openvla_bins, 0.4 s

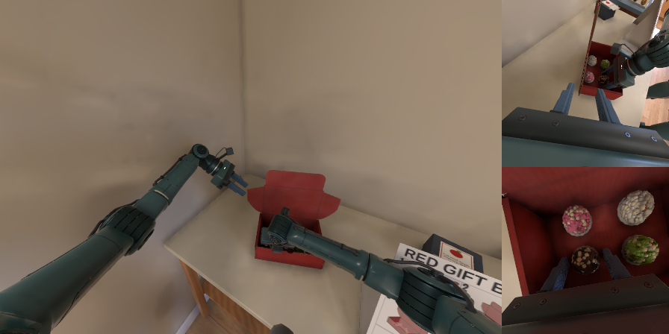R 97 295 642, 6 58 81, 99 8 -13, 64. L -29 83 644, 76 61 25, -15 53 -83, 40. Base. Camera 1395, 0 -85 -52

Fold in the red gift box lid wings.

128 92 97 128 128 128 148 128 128 128 128 128 128 93 128 128 128
